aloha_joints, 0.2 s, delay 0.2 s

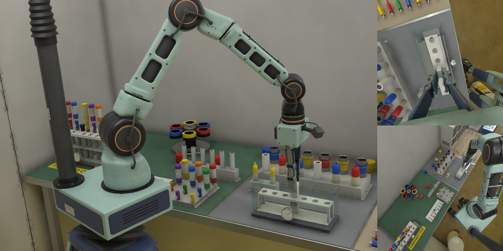R joints 17 30 -24 107 16 47 25, 411 -280 983, 0 0 -100, -96 -27 0, 13. Torso joints 408. Base. Camera -696 -1122 1640, 62 72 -32, 74 -67 -7
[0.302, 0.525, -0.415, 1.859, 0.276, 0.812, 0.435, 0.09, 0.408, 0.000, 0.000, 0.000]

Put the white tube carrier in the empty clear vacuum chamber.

[0.302, 0.524, -0.414, 1.866, 0.277, 0.805, 0.433, 0.19, 0.408, 0.000, 0.000, 0.000]
